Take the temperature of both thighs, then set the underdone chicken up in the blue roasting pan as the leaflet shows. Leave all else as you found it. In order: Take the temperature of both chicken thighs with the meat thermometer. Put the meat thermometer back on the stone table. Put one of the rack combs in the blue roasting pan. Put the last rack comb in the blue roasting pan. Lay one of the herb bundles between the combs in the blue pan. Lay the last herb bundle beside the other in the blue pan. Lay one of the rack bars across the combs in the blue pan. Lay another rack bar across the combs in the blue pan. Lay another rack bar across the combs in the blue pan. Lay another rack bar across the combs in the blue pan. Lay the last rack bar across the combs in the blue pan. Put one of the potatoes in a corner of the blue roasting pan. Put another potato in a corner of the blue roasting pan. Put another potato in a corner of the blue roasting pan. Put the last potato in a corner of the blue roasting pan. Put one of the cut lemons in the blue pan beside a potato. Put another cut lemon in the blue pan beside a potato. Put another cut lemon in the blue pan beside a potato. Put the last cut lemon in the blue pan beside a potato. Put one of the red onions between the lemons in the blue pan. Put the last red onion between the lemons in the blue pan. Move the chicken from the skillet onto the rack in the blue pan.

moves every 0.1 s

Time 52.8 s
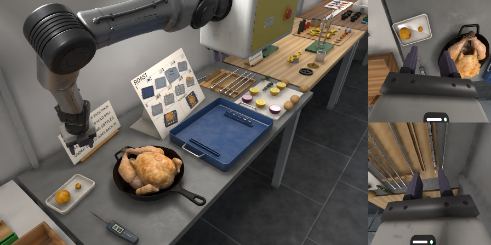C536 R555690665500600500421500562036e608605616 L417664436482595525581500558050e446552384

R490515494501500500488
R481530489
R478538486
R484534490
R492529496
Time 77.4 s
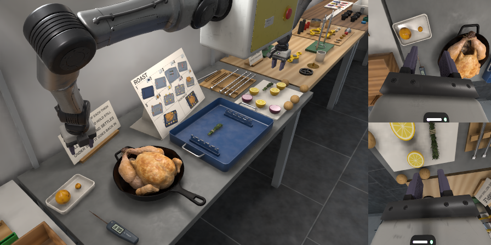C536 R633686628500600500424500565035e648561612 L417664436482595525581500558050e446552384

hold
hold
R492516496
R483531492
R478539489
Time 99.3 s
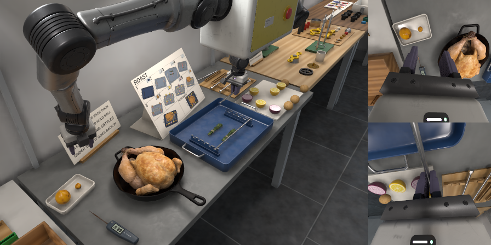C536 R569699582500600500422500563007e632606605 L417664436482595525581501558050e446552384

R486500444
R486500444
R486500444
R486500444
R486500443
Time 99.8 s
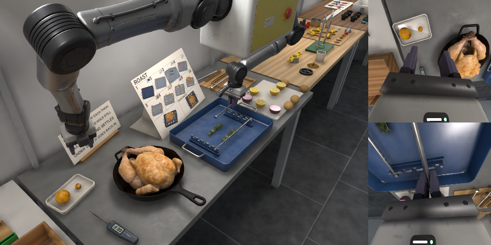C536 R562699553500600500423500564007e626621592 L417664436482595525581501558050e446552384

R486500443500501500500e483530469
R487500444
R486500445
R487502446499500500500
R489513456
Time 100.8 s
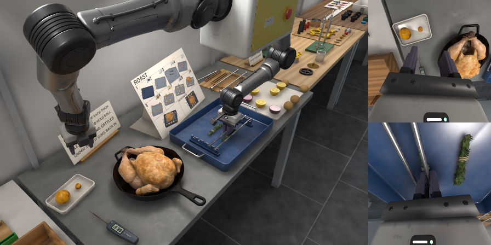C536 R553712516500600500424500565007e613640565 L417664436482595525581501558050e446552384

hold
R500501500
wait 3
R500501500500500500513
hold
hold
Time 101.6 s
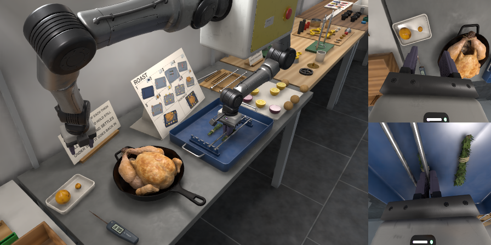C536 R553712516500600500424500565007e613640565 L417664436482595525581500558050e446552384

hold
hold
hold
R500489500
R500471500
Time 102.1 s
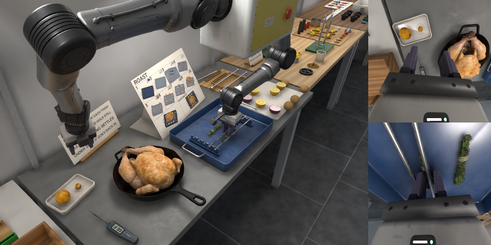C536 R553709516500600500424500565020e613640565 L417664436482595525581500558050e446552384

R502464510
R507472529
R510484546
R512493553
R512498554
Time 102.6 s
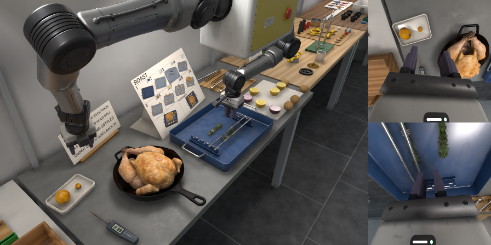C536 R557699534501600500424501565020e620633578 L417664436482595525581500558050e446552384

R513499555500499500500
R513498556e514470537
R513498556e513469535
R512498555e512469530
R512499554e512469527
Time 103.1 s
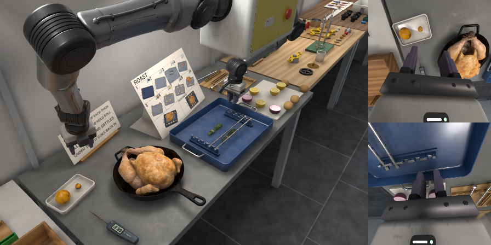C536 R563698563500600500423501564020e627618596 L417664436482595525581500558050e446552384

R512499554500499500500
R512498555
R513498555
R513498554
R513498554
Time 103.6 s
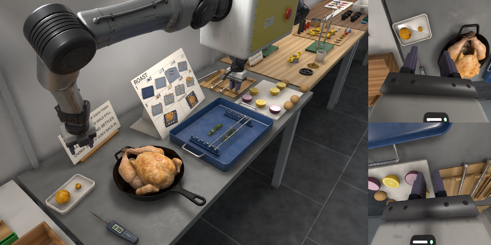C536 R569697588500600500423501563020e632602607 L417664436482595525581500558050e446552384

R512498555501499500500
R512499555
R512498554
R513498554
R513498555
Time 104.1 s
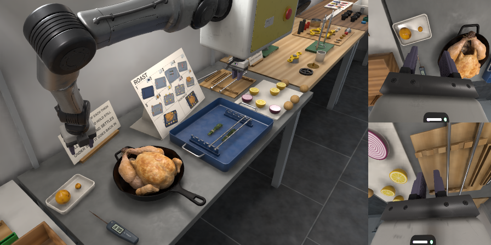C536 R576696617500600500422500563020e633593612 L417664436482595525581500558050e446552384

R511498549500499500500
R508499536
R505500522
R502500511
R501500505
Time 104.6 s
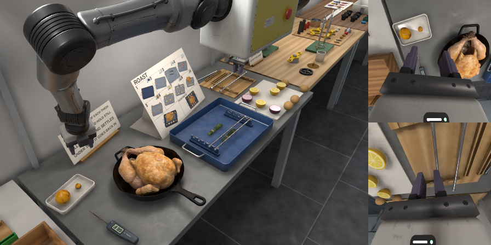C536 R579696634500600500421500562020e632590614 L417664436482595525581500558050e446552384

hold
hold
hold
R494515504
R489530508
R488534506
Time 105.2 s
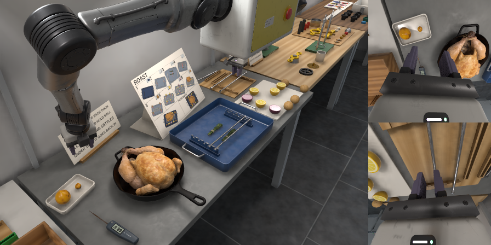C536 R577702636500600500421500562020e628596614 L417664436482595525581500558050e446552384

R493529504
R498524503
R499520502
R500515500
R501510500
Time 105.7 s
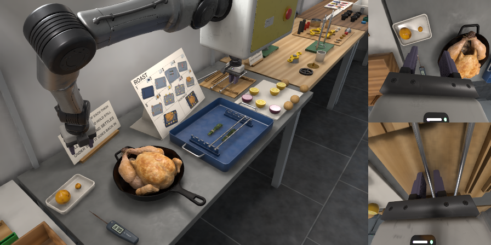C536 R575714637500600500421500562020e621605611 L417664436482595525581501558050e446552384

R501505500
hold
hold
R500500501500500501480
hold
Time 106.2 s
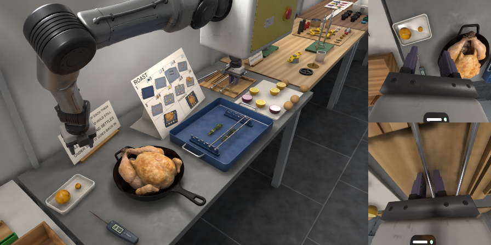C536 R575715637500600500421500562020e621606611 L417664436482595525581500558050e446552384

R500500500500500500500
hold
hold
hold
R500497500
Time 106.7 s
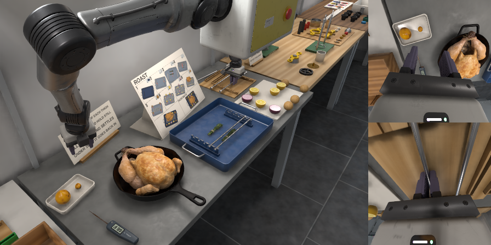C536 R575715637500600500421500562007e621606611 L417664436482595525581500558050e446552384

R500485500
R500471499
R498462490
R494463477
R490477460
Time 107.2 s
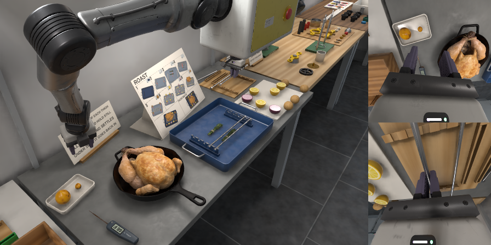C536 R574700631500600501421500562007e628597613 L417664436482595525581500558050e446552384

R487492449499501500500
R486499443
R486500443
R486500444e497514493
R486501444500501500500e495517491
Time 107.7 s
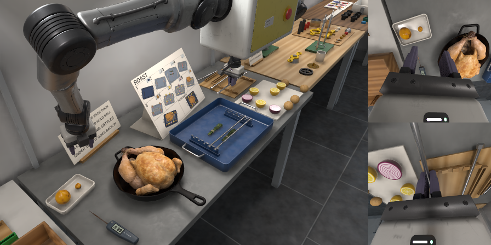C536 R567699602500600500422500563007e630600610 L417664436482595525581500558050e446552384

R486500444
R486500444
R486500444
R486500444
R486500443
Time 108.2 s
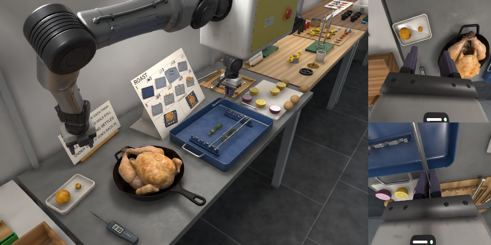C536 R560699573500600500423500563007e626612602 L417664436482595525581501558050e446552384

R486500443499501500500
R486500444
R486499445
R486500444
R486500443
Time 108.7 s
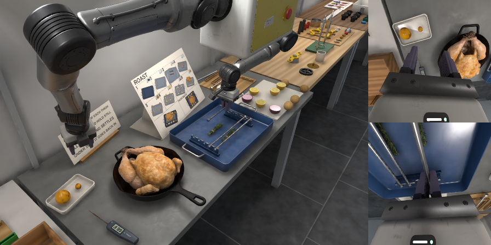C536 R553699543500600500423500564007e619628588 L417664436482595525581501558050e446552384

R486500443500501500500
R487502446
R490513457
R493525471
R496528486
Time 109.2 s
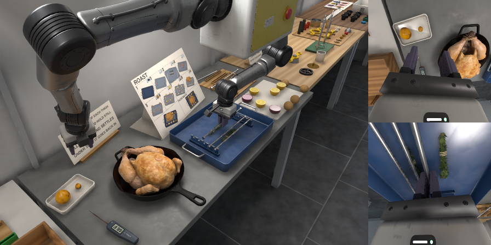C536 R547706521500600500424500565007e610639571 L417664436482595525581501558050e446552384

R499523496
R500515500
R500509501
hold
hold
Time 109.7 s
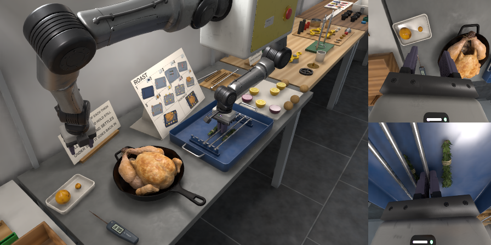C536 R547712521500600500424500565007e609640568 L417664436482595525581501558050e446552384

hold
R500500500
R500500500500500500513
hold
hold
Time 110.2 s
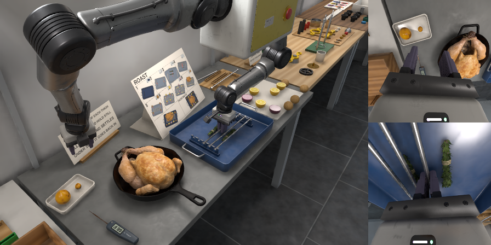C536 R547712521500600500424500565007e609640568 L417664436482595525581500558050e446552384

hold
hold
hold
R500497500
R500480500
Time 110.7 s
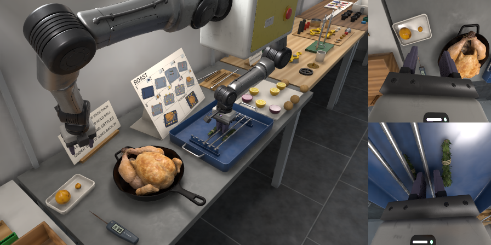C536 R547711521500600500424500565020e609640568 L417664436482595525581500558050e446552384

R501464503e505495512
R504466520
R507479539
R509490553
R510496556500499500500
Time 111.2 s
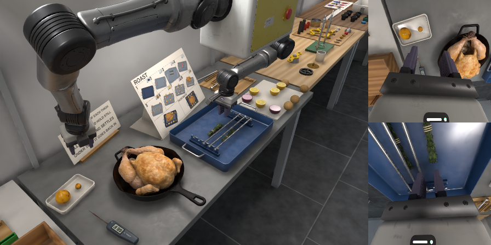C536 R550699534500600500424500565020e614634580 L417664436482595525581500558050e446552384

R509498557
R509499557
R510498557
R510498557
R510499557500499500500
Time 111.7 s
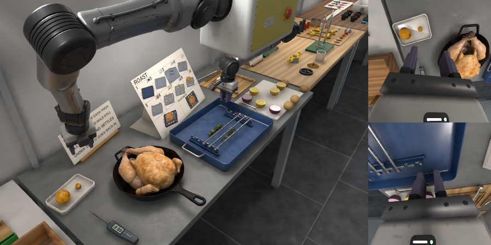C536 R555698567500600500423500564020e622620597 L417664436482595525581500558050e446552384

R509499557
R510498556
R510498556
R510498556
R509498557501499500500
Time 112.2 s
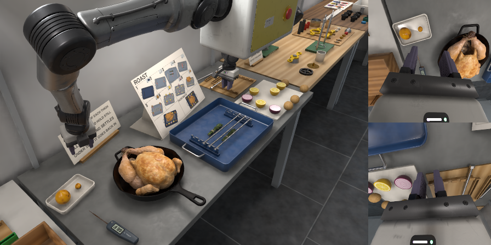C536 R560697596500600500423500563020e626606608 L417664436482595525581500558050e446552384

R509498557
R510499556
R510498556
R509498557
R510498557500499500500
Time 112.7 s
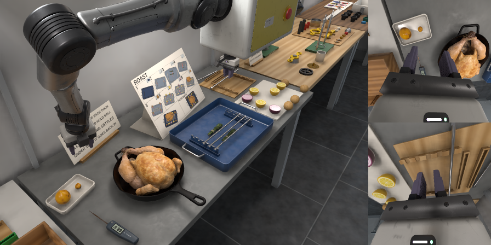C536 R564696623500600500422500563020e627598613 L417664436482595525581500558050e446552384

R509499554
R508499543
R505499531
R503499517
R501500508
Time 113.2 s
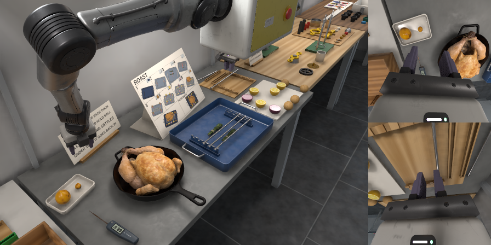C536 R568696643500600500422500562020e624597615 L417664436482595525581500558050e446552384

hold
hold
hold
R495515504
R490530509
R488534507
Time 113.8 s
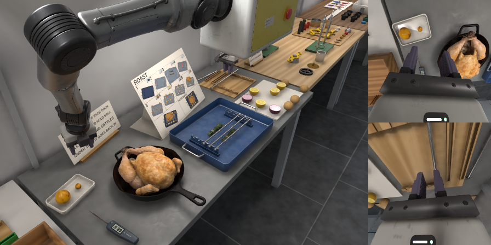C536 R566702645500600500422500562020e619602615 L417664436482595525581500558050e446552384

R492529505
R497524503
R499520502
R500515500
R500510500
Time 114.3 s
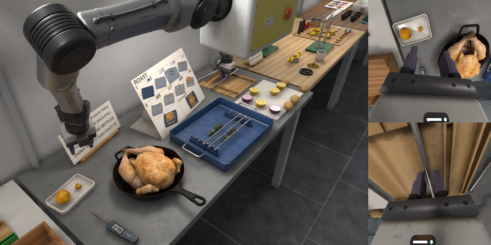C536 R563714647500600500422500562020e610610611 L417664436482595525581501558050e446552384

R501505500
hold
hold
R500500500
R500500500500500500480
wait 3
